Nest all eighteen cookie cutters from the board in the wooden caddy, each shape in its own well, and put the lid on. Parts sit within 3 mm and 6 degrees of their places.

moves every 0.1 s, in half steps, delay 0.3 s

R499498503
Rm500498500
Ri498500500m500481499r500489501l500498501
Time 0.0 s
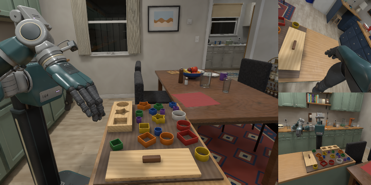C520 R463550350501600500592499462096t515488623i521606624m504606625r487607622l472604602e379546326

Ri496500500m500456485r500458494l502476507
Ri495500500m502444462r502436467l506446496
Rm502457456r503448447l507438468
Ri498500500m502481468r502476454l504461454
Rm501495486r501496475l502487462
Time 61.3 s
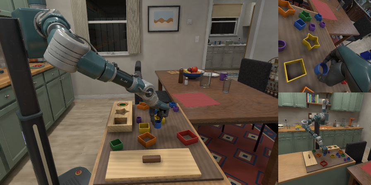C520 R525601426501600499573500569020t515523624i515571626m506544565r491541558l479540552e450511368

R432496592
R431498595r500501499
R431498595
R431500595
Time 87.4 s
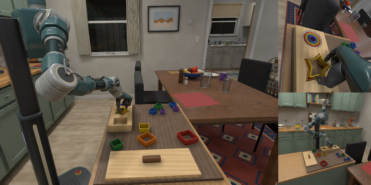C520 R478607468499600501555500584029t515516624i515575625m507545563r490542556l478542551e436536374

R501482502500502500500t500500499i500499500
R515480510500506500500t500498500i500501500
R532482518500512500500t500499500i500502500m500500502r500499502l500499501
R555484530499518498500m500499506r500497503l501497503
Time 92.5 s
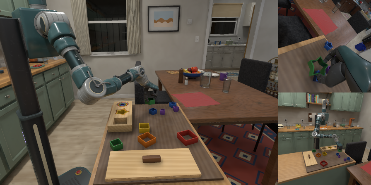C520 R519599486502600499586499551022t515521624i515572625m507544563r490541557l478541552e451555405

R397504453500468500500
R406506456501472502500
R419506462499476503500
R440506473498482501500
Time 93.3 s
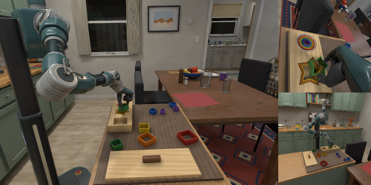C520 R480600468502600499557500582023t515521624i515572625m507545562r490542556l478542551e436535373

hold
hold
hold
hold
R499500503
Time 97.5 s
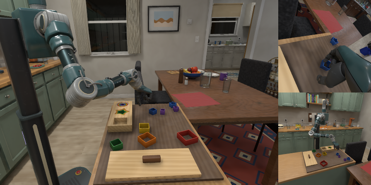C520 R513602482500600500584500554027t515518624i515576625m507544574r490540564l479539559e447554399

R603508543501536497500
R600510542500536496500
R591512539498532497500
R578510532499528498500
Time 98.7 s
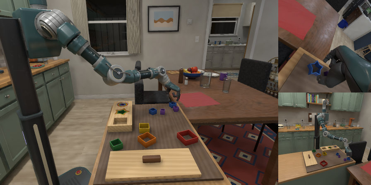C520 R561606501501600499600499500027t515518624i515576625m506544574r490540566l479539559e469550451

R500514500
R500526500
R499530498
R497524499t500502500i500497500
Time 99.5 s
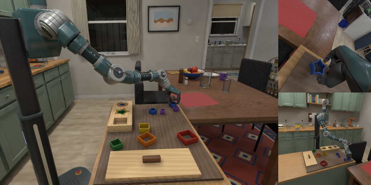C520 R562612501501600499600499500027t515518624i515575625m506544574r490540566l479539559e469549453

Rt500505498i501493497m500500497r500500498l500500498
Rt501509497i502489496r500500497
Rt501510497i501490497m500500497l501500497
R496496500t501512497i501490498m500500497r500500497
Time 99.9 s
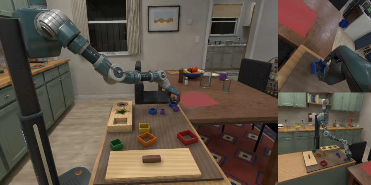C520 R562612501501600499600499500017t515525625i515569626m506544574r490540566l479539559e469549454

R496486500m500500497r500500497l501501497
R497472499m500500497
R497456499m500500497r500500497l500500498
R495450499m500500497r500500497l500500498
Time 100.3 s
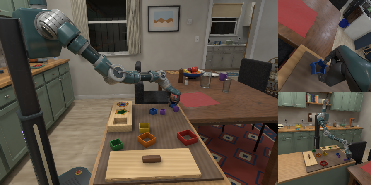C520 R562612501501600499600499500016t515525624i515567625m506544571r490540563l479539556e469549453

R479456492500494500500
R460466484500488500500m500500497r500501498l500501498e487518447
R434478472500480500500
R416484465500472500500
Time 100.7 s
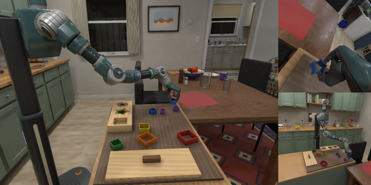C520 R562604501501600499600499500016t515525624i515568625m506544567r490540559l479540554e469549451

R401490459500466500500m500501498r499501499l500501499
R393494457501464502500
R390498457499464503500
R390500457499464503500r500501499
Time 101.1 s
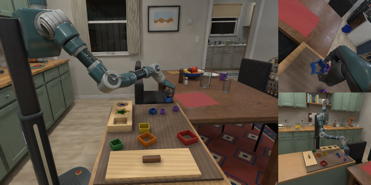C520 R549599496501600499599499514016t515525624i515568625m506544564r491541558l479541552e463555435

R391500456500464500500
R391500456500464500500
R391500456501464502500e461460397
R390502457501464502500
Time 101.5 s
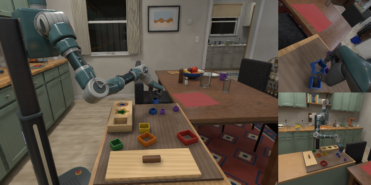C520 R526598487501600499592499540017t515525624i515568625m506545562r490542557l478542551e452558412

R391504456501464502500
R393506457498464501500
R402506461498466501500
R417508466500472500500
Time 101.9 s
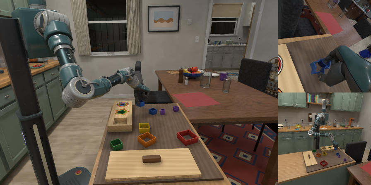C520 R503599478502600499578499563017t515525624i515568625m506545562r490542556l478542551e442550391

R439506476501480502500
R459504487501486502500
R481502495
hold
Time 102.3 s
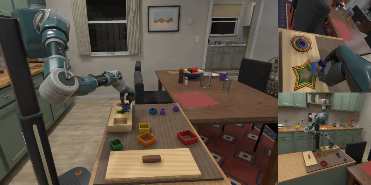C520 R483600470502600499560500580017t515525624i515568625m506545562r490542556l478542551e435539376

R498500501
hold
hold
R500500500
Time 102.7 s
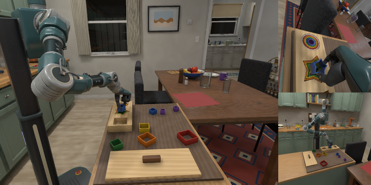C520 R477601468501600500555500583017t515525624i515568625m506545562r490542556l478542551e433536372

R501502502499502503500
R501508502
R498512501
R498516501
R498520501
R498520504
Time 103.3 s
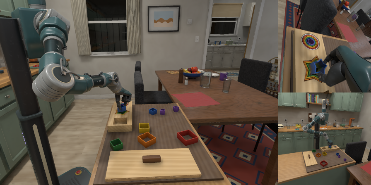C520 R478602468500600499556501583017t515525624i515568625m506545562r490542556l478542551e434536373

R496518505
R496510505
hold
hold
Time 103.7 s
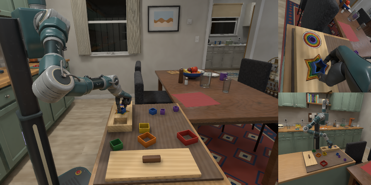C520 R477606468500600499556501583017t515525624i515568625m506545562r490542556l478542551e433538374

hold
R498500501t500505499i501494499
R498500501500498500500t499500500i500499500
Rt500499500i500501500
R498498501t500498500i500502500
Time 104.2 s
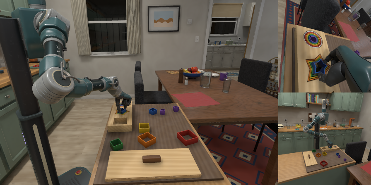C520 R477607468500600499556501583017t515525624i515568625m506545562r490542556l478542551e432539375

R498490501t500498500i500502500
R501482502500502500500t500501500i500499500
R519480505500510500500t500501500i500501500m500499502r500499501l500499501
R543482509499518498500t500501500m500499506r500497503l501498503
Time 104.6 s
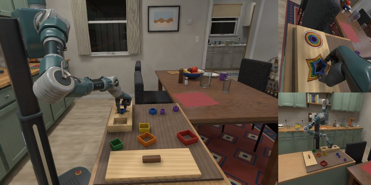C520 R477607468500600499555501583019t515523624i515569625m506545562r490542556l478542551e433538374

R573486517499530498500t500499500r500499506l500498505
R595490522500540500500m500500506r500499505l500499503
R612494526500546500500m500500506l500500502
R619496526499548498500r500500502l501500502
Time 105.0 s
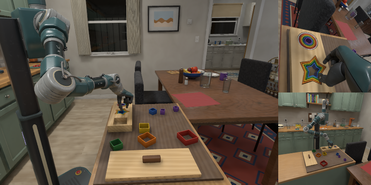C520 R482603469500600499561500579019t515524624i515570625m506544565r490541557l478540552e434540376

R623498529499550498500m500499503r500500502
R623500529499552498500m500500502r500500502l500500502
R621500527501552497500r500500502l500500502
R621502527501552497500r500500502
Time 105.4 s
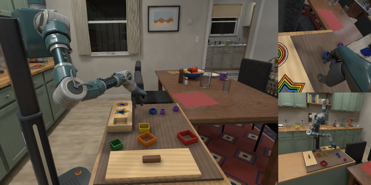C520 R505602473500600499583500556020t515523624i515571626m506544572r490540562l478539556e439552391

R623506526499552498500l500500502
R621508527498550497500
R609510525498546497500
R594510520498540497500
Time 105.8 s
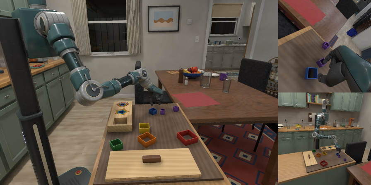C520 R532602479500600500598500520020t515523624i515571626m506543574r490540565l478539558e449560414

R567508514498528497500l501500500
R542506507499518498500
R518502503499510498500
R504498500
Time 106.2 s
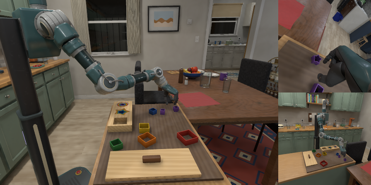C520 R556604484500600499599500486020t515523624i515571626m506544574r490540566l478539560e463556439

hold
hold
hold
hold
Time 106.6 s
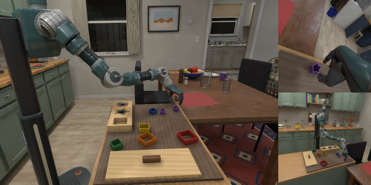C520 R562605485500600499597499477020t515523624i515571626m506544574r490540566l479539560e467552446

R496498498
hold
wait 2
R498514501
R499528503
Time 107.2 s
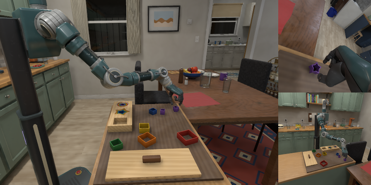C520 R562605485501600499597499477020t515523624i515571626m506544574r490540566l479539560e466552446

R499530503502500499500
R498522501t500502501i500497500
R497512499t500507500i500491500
Rt500511500i500488500
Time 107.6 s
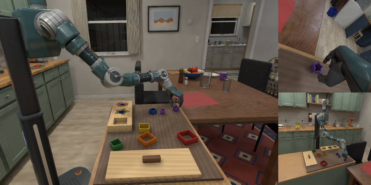C520 R563610485500600499597499477020t515523624i515571626m506544574r490540566l479539560e467552447

Rt500502500i500497500
Rt501506499i501495498m500500499r500500499l500500499
Rt501510497i502491496m500500497r500500497l500500497
Rt501512497i501489497
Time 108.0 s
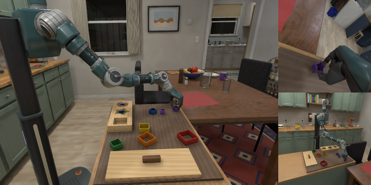C520 R563612485501600499597499477011t515528625i515564626m506544574r490540566l479539560e467552447

Rm500500497r500500497
R496496500m500500497r500500497l501501498
R496486500m500500497l501501498
R497472499m500500497r500500497l501501498
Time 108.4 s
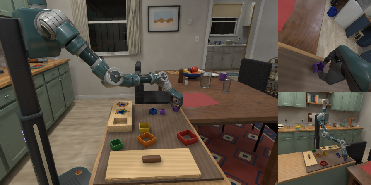C520 R563612485501600499597499477010t515529624i515564625m506544571r490540563l479539557e467552448

R499456498t501511497m500500497r500500497l500500498
R495450499e508494486
R478456495m500500497r500501497l500500498
R457468491
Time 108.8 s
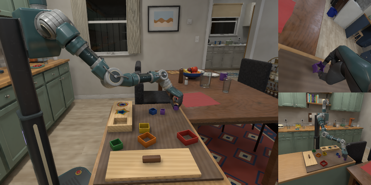C520 R563608485501600499597499477010t515529624i515563625m506544568r490540560l479540555e466552447

R431478486m500500497l500501498
R411482481500502500500
R397490476i502490497m500501498r499501499
R388496474
